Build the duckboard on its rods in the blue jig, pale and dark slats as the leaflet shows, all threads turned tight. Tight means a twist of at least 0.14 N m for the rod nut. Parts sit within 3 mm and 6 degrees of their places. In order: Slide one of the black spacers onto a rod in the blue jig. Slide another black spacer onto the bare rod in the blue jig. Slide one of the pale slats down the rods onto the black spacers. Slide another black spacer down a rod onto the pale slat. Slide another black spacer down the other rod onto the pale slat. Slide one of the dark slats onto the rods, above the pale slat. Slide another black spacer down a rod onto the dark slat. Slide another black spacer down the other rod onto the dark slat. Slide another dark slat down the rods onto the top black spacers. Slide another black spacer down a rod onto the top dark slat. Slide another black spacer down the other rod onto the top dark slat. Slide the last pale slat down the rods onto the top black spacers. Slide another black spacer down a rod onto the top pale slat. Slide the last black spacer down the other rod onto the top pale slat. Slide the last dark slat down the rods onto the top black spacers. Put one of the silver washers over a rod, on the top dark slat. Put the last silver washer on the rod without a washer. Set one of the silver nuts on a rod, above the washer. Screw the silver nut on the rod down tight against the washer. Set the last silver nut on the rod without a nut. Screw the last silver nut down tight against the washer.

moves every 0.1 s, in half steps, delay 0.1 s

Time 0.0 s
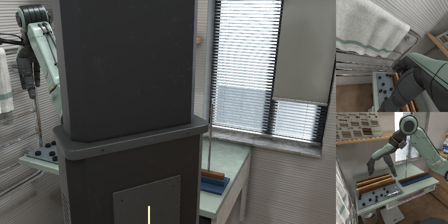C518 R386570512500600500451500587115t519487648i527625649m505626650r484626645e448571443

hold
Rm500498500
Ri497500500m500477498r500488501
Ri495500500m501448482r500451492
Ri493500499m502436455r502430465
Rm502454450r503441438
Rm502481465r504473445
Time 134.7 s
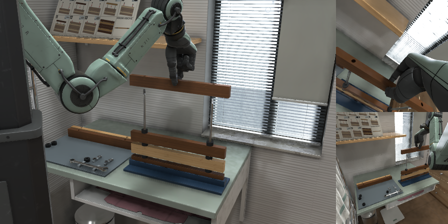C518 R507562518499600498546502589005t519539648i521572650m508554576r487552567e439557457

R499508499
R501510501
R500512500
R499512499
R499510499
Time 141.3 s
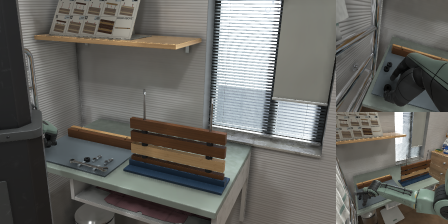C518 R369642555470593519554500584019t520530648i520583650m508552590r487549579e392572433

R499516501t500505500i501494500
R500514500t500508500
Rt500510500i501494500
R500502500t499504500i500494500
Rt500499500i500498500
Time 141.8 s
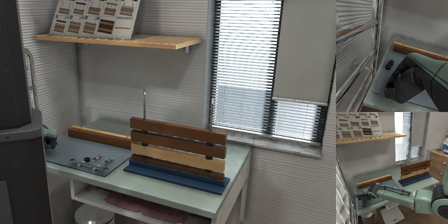C518 R369645555470593519554500584009t520537649i521577651m508552590r487549579e391572435

Rt500502499i500495498m500500499
Rt500507498i501492497m500500496r500500497
Rt501510497i502490497
R501496499m500500496r500500496
R501470499m500500496r500500497
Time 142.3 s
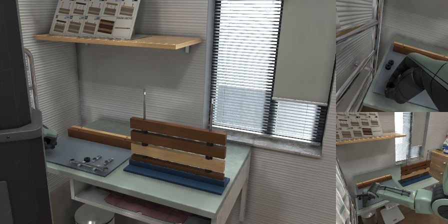C518 R369645555470593519554500584007t520537648i522575650m508553586r487549576e391572435

R509440498i501491498m500500496r500500497
R529424490m500500496r500500497
R550422484m500500496r500501497
R564426482
R572430478500500500500m500500497r500501497
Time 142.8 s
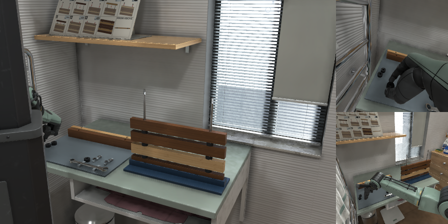C518 R379626552470593520554500584007t520537648i521575650m508553579r487550571e392572428

R573432476m500501497r500501497
R573432476
R573430476500502500500m500501498r500501498
R573430476
R573432473499504499500
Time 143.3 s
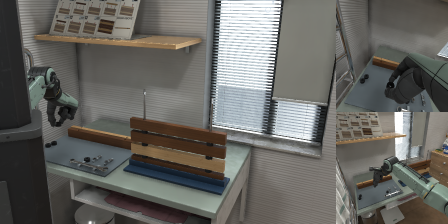C518 R396608546469593520555500584008t520537648i521575650m508554576r487551568e391572423

R572432472499504499500
R571430470499504499500
R571430470499504499500
R571430468499506499500
R571430468500506500500
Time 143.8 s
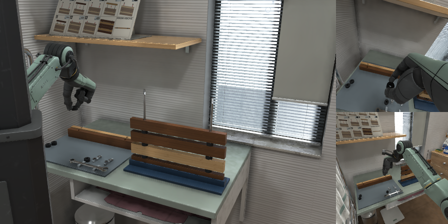C518 R416589537471593521558499581008t520537648i521575650m508554576r487551568e390572424

R574434468499506501500
R576436468497508500500
R582442471499510499500
R587450474499512499500
R593462477497514500500
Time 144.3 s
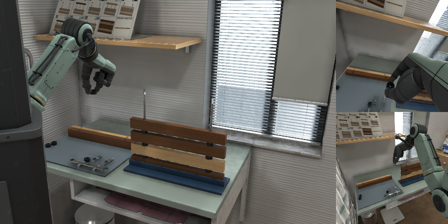C518 R439571528473593524565499576008t520537648i521575650m508554576r487551568e396572435

R598472483497516500500
R602482487499518499500
R604492492499520499500
R598498494500520500500
R591498495500520500500
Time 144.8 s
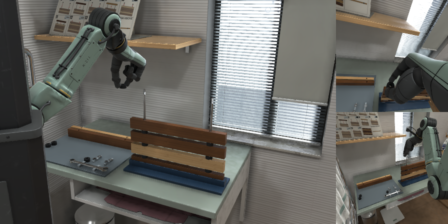C518 R466566524476593528577500564008t520537648i521575650m508554576r487551568e409570444

R572500496499516499500
R550500498500510497500
R526500498500506497500
hold
hold
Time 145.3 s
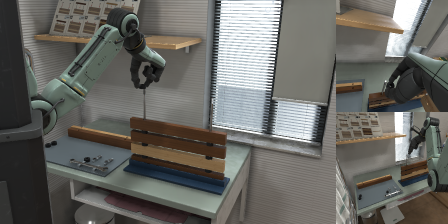C518 R478566523479593529582500557008t520537648i521575650m508554576r487551568e414569446

hold
R501502516
R503504530
R503504533
R503504527
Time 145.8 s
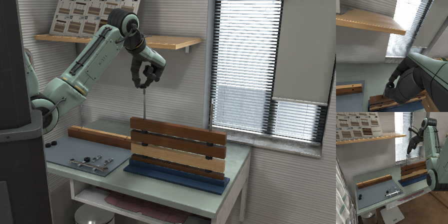C518 R479567528479593529582500557008t520537648i521575650m508554576r487551568e415568449

R501504516
R500506503
R500510497
R500520500
R500544500
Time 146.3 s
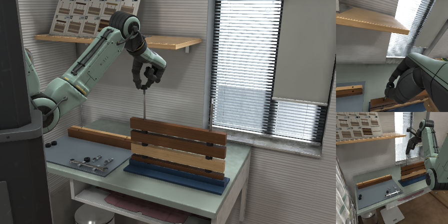C518 R479569530479593529582500557008t520537648i521575650m508554576r487551568e415568449

R500570500
R500590500
R499598499
R499584499
R500560500t501506499i501493498
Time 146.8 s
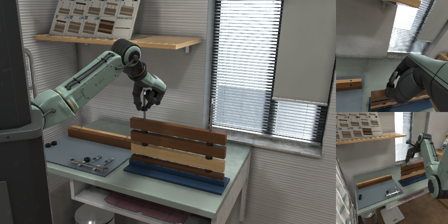C518 R479591530479593529582501558008t520537648i521575650m508554576r487551568e407571443

R500534500t500502499i500498499
R499512499t500499500i500501500
R499502499
Ri500501500
Rt500499500i500501500
Rt500497500i499503500
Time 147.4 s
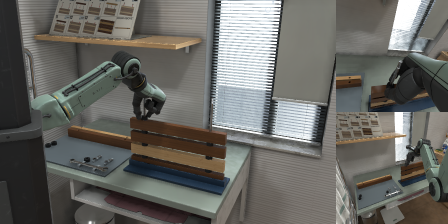C518 R479597530479593530582500557011t520536648i521577650m508554576r487551568e404571441

Rt500494500i499506500m500499504r500499503
R500500500m500498508r500499506
Rm500498509r500499507
R505496493m500498506r500499507
R520486474m500499504r500499506
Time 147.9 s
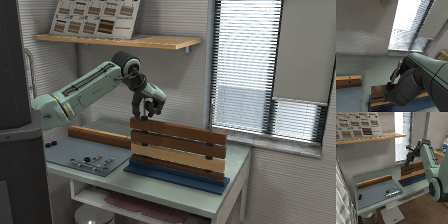C518 R479597530479593529582500557018t520530648i520583650m508552583r487550573e404571441

R529478455m499500503r500499504
R519478450500496500500m499502504
R495480453500492500500m500501502
R461486463500486500500m500501502r500500501
R433494474499480501500
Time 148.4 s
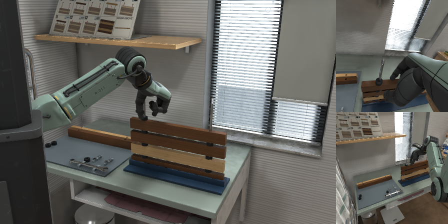C518 R482592519479593529580500559019t520530648i520583650m508552589r487549579e404571438

R420504489499478501500
R418512505500476500500
R420524528500476500500
R423534546499476501500
R424540556500476503500
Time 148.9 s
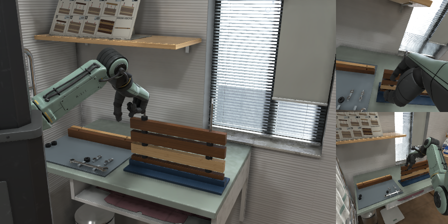C518 R459595520473594523565500576019t520530648i520583650m508552589r487549580e393572432

R427540559501476501500
R425540558501476501500
R424540559501476501500
R425540560503476500500
R425540560503478500500
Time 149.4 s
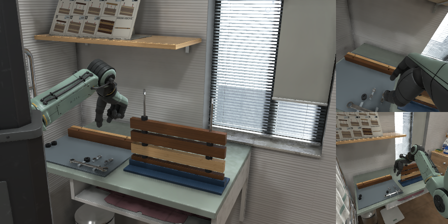C518 R438606536468593516545501589019t520530648i520583650m508552589r487549580e394572433

R424540559501478501500
R422540560501476501500
R424538562501476501500
R424540562501476501500
R427540562503474500500
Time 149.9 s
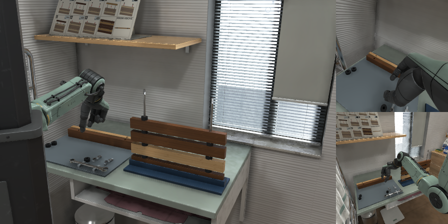C518 R417618552465593508524501597019t520530648i520583650m508552589r487549580e397572441

R427540562501474499500
R424538562501476501500
R424540562501476501500
R424540562503474500500
R427538562503474500500
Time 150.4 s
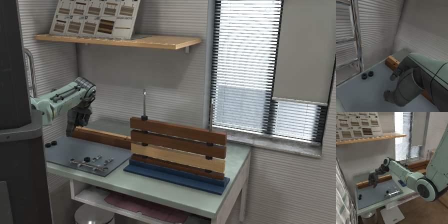C518 R398628567464593500502501600019t520530648i520583650m508552589r487549580e399569454

R431536558501476501500
R438530551500480500500
R454522539501486499500
R471514524503492500500
R487506512
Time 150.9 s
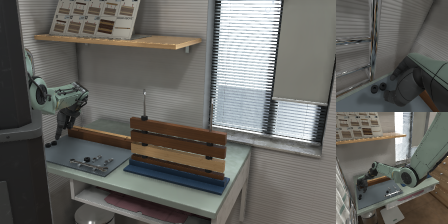C518 R381637581465593492480501598019t520530648i520583650m508552589r487549580e399562475

hold
R500498500
R500500500500500500500
R496504498
R487516495
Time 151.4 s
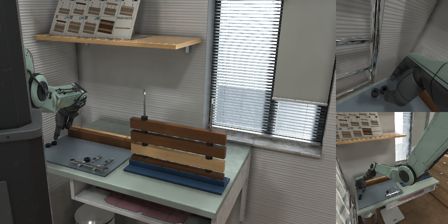C518 R379638583465593492479500598019t520530648i520583650m508552589r487549580e399561477

R482528492
R487526495
R493518498t500501501i500497500
R497516500t500504501i501493500
R500514500t500508500i501490500
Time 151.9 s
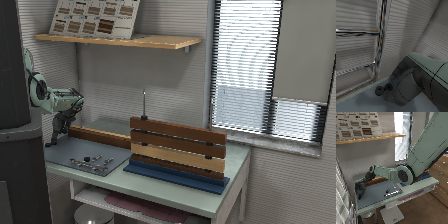C518 R376644581465593492479500598018t520530649i520582650m508552589r487549580e398561478

Rt499505500i500494500
R500502500t499505500i500495500
Rt500500499
Rt500504498i501494498m500500499r500500499
R500502500t501508498i502491497m500500496r500500496
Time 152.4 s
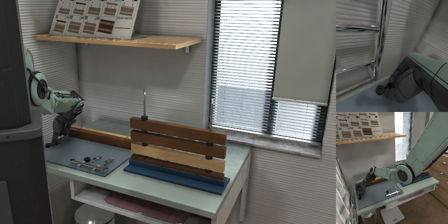C518 R376645581465593492479500598009t520535649i521574651m508552590r487549580e398560478

Rt501510498i502490497
R500492500i501492498m500500496r500500496
R501464499m500500496r500500497
R512438495500502500500t501507498i500494498m500500496r500500497
R532432482500506500500m500500496r500500497
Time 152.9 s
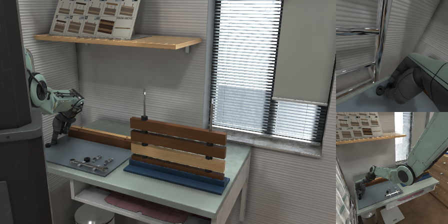C518 R376642581465593492479500598008t519536648i522573650m508553584r487549575e398562476

R552436468500510500500t501508498i501492498m500500496r500501497
R568440462500516500500t501509498r500501497
R577442459499518501500t501510498i501491497m500500497r500501497
R578444458499516501500m500501497r500501497
R577444457499516501500
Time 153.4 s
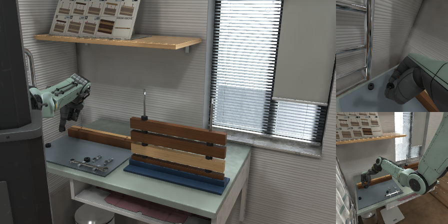C518 R393623572464593498493499600008t519536648i521572650m508553578r487550569e400568459

R578444455499518501500t502510498m500501498r500502499
R578444455497518500500
R578446452497516500500
R577446451499516499500
R576448449499516499500
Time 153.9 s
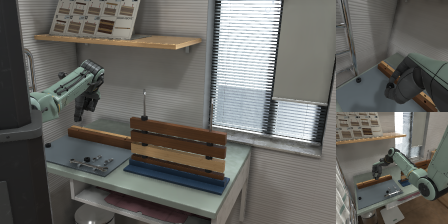C518 R412609561464593503508499600008t520536649i521573650m508554576r487552568e401570451

R576448447499516501500
R575450442499518501500
R573450441497518500500
R572450439497516500500
R573452438497516500500
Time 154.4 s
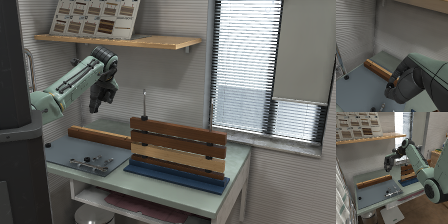C518 R433594546465593510525499597008t520536649i521573650m508554576r487552568e402571444

R572454437499516499500
R569456434499516499500
R571458432497516500500
R572458434499516501500
R576460438499516501500
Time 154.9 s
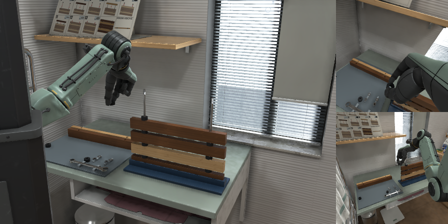C518 R452582528467593515540499592008t520536649i521573650m508554576r487552568e405571442

R582464441497518500500
R586468446497518500500
R589470449499518499500
R591474454499518499500
R597480460497518500500
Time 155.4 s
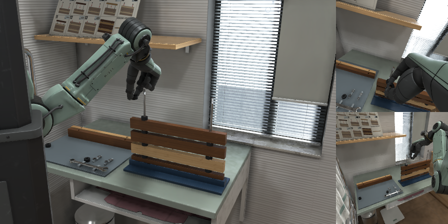C518 R477571511470593521556499583008t520536649i521573650m508554576r487552568e418568442

R599484466497518500500
R600486470499520499500
R602490475500520497500
R603494479500518497500
R603494482500518500500
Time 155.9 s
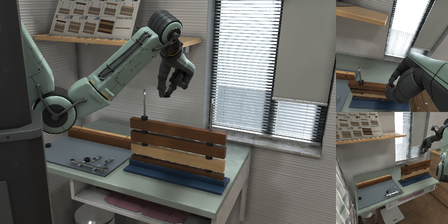C518 R502568503474593525569500573008t520536649i521573650m508554576r487552568e431564443

R603494482499520499500
R600496482500520497500
R588496484500516497500
R567496487499512499500
R543498493500510497500
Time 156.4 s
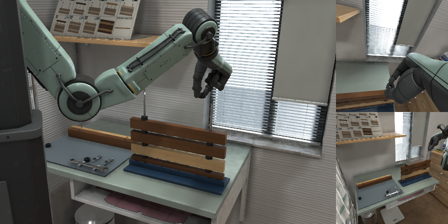C518 R529566498477593529580501561008t520536649i521573650m508554576r487552568e447556443

R520500498500506497500
Rt502509498i501492498r500500499
Rt502506498i501495499
Rt501504499i500497499m500499502r500499501
R501500504m500499503r500499503
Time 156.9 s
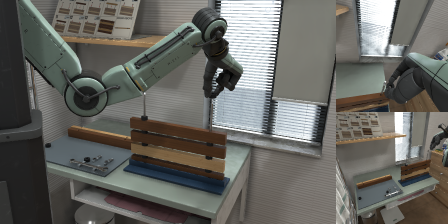C518 R535566497479593529582500557009t520536648i521573650m508554576r487552567e450554443

R503502519m500499504r500499503
R503504530r500499503
R500504533
R500504527
R501506513
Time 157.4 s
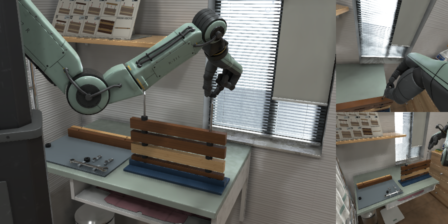C518 R536567502479593529582500557008t520536648i521574650m508553580r487550571e450553445

R500508503
R500512500
R500524500
R499550499
R500574500
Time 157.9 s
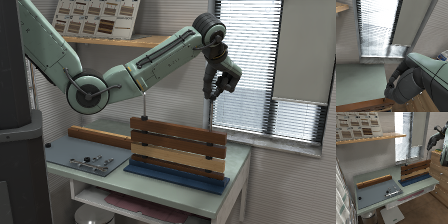C518 R536572504479593529582500557008t520536649i521574650m508553580r487550571e448554446

R500592500i501495499m500500501
R500596500t501506499i501494499m500501500r500500499
R499578499t501507498i501493498m500501499r500501498
R499554499t500505499i500495499r500500499
R500528500t500501500i500499500m500499500r500500501
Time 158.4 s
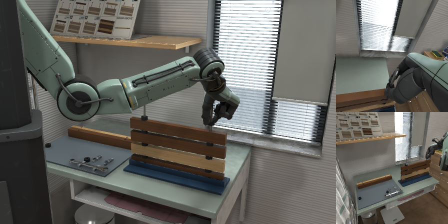C518 R536593504479593529582501557008t520536649i521573650m508553580r487550571e444557444

Rt500499500i500501500m500499501
R500500500i500501500
Rt500499500i500501500
Rt500499500i500502500
Rt500496500i499504500
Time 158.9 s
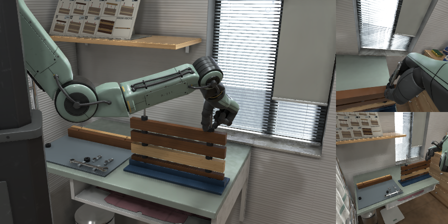C518 R536597504479593530582500557010t520534649i521575650m508553580r487550571e443558444

Rt500494500i499507500m500500503r500499503
Rt500496500m500500506r500498505
Rt500499500m500500506r500499506
Rm500500506r500499505
R506494489m500500503
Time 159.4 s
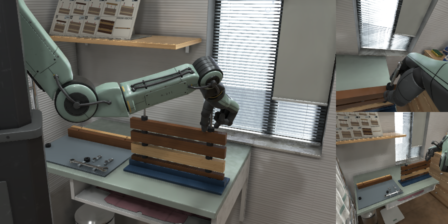C518 R536597504479593529582500557019t520529649i520582650m508552586r487549577e443558444

R523482466m500500502
R528472450500498500500t500501500i500497500m499500501r500500501
R515466448499496499500t500505499i501494499m499500500r500500499
R484462455496492496500t500501500i500498500m500500501r500500501
R446454465493488493500t500501500
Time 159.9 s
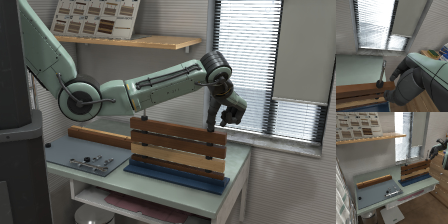C518 R540591493480594528581499559014t520532648i521579650m508552589r487548579e446557440

R425456477492486491500r500500501
R422462492492484491500
R430472513490482493500
R440486536492482494500
R446500560492482494500
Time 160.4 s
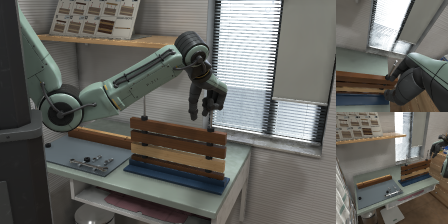C518 R523581490485597520573497568015t520532649i520580650m508552589r487548580e436562439

R448510580490480493500
R451514594491480490500
R452516598491480490500
R452518598491480490500
R452516598492480488500
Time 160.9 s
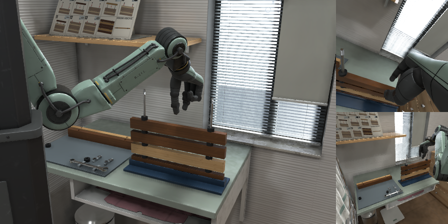C518 R509583512491599508559499581015t520532649i520580650m508552589r487548580e430564448

R450516600492482488500
R450516600492482488500
R451516597492480488500
R452518596492480488500
R454524591493484490500
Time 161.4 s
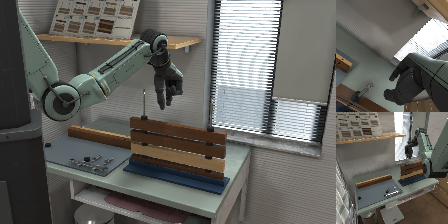C518 R497588539501600498543501590015t520532649i520580650m508552589r487548580e426562459

R454534586496488493500
R454548577499492496500
R456562567
R458576555504504502500
R461588544507510505500
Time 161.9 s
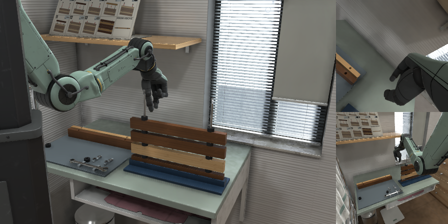C518 R485600562508599493534504594015t520532648i520580650m508552589r487548580e423560470

R466594534508512506500
R466594528510512507500
R471582521508512506500
R478562515507510505500
R488540508506508503500
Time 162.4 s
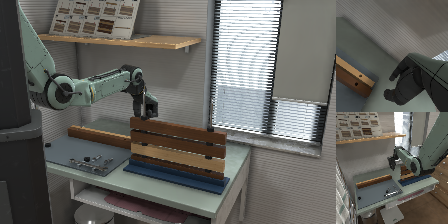C518 R475624572502600498542501591015t520532648i520580650m508552589r487548580e419560472

R496518504
hold
hold
hold
R500520497
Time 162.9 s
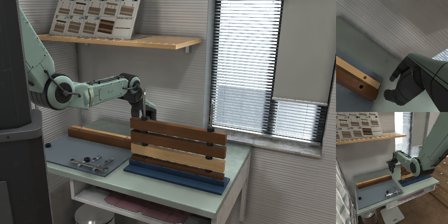C518 R473629573500600500546500589015t520532648i520580650m508552589r487548580e418560472

R500540497
R501548499
R500544500
R491530502
R483512508
